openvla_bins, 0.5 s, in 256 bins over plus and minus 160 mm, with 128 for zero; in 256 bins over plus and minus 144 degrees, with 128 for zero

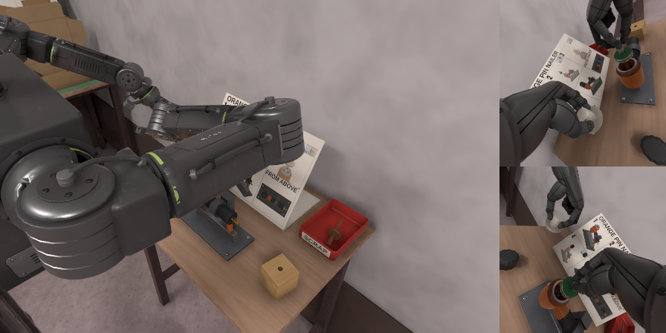R -163 -24 908, 0 76 65, 34 -61 72, 4, tips 13 31 105, 20 44 106, 6 50 105, -9 36 48, -18 35 44. L -240 -104 1024, -2 78 62, -100 -2 -1, 18, tips 13 -23 104, 21 -52 106, 5 -55 105, -8 -36 49, -18 -34 44. Base. Camera 795, 1 -78 -63

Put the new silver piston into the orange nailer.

128 130 129 128 128 128 0 128 128 128 128 128 128 128 128 128 128 128 128 128 128 128 128 128 128 128 128 128 9 128 127 128 128 128 128 128 128 128 127 128 127 128 128 128 128 128 128
